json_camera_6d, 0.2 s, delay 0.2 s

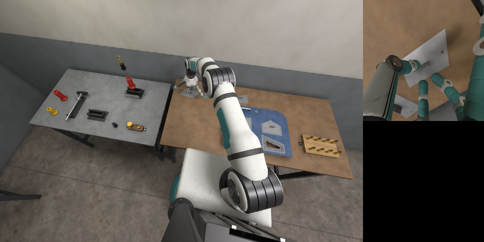R 62 -236 1091, 0 44 90, 34 -84 41, 28, tips 0 -22 147, 112 -36 130, 13 18 147, -13 17 147, -113 -37 129. Base. Camera 922, 0 -44 -90
{"arm": {"position": [0.062, -0.236, 1.091], "rotation": [-0.939, -0.308, 0.154, 0.344, -0.843, 0.414], "gripper": 0.028, "thumb": [0.000, -0.022, 0.147], "index": [0.112, -0.036, 0.130], "middle": [0.013, 0.018, 0.147], "ring": [-0.013, 0.017, 0.147], "little": [-0.113, -0.037, 0.129]}, "base": [0.000, 0.000, 0.000]}

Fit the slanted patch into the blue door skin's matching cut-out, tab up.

{"arm": {"position": [0.062, -0.234, 1.096], "rotation": [-0.939, -0.308, 0.153, 0.344, -0.843, 0.413], "gripper": 0.025, "thumb": [0.000, -0.020, 0.147], "index": [0.113, -0.037, 0.130], "middle": [0.013, 0.017, 0.147], "ring": [-0.011, 0.015, 0.147], "little": [-0.112, -0.037, 0.129]}, "base": [0.000, 0.000, 0.000]}
